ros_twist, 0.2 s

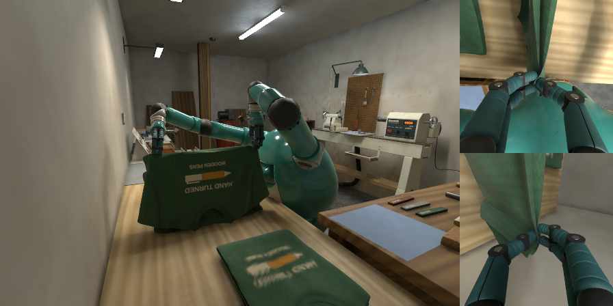R 671 92 296, 13 75 -65, -6 66 75, 0, tips 0 -7 145, 12 9 147, -12 10 147. L 262 98 299, 0 0 -100, 0 -100 0, 0, tips 0 7 145, 12 -7 146, -12 -7 146. Base. Camera 712 940 474, -36 -91 -21, -93 37 0

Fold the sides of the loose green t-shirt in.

right_twist: {linear: {x: 0.000, y: -0.099, z: -0.059}, angular: {x: -0.11, y: 0.06, z: 0.04}}
right_gripper: {position: 0.000}
right_thumb: {thumb_x: 0.000, thumb_y: 0.000, thumb_z: 0.000}
right_index: {index_x: 0.000, index_y: 0.000, index_z: 0.000}
right_middle: {middle_x: 0.000, middle_y: 0.000, middle_z: 0.000}
left_twist: {linear: {x: 0.001, y: -0.101, z: -0.061}, angular: {x: 0.00, y: 0.00, z: 0.00}}
left_gripper: {position: 0.000}
left_thumb: {thumb_x: 0.000, thumb_y: 0.000, thumb_z: 0.000}
left_index: {index_x: 0.000, index_y: 0.000, index_z: 0.000}
left_middle: {middle_x: 0.000, middle_y: 0.000, middle_z: 0.000}
cmd_vel: {linear: {x: 0.000, y: 0.000}, angular: {z: 0.00}}
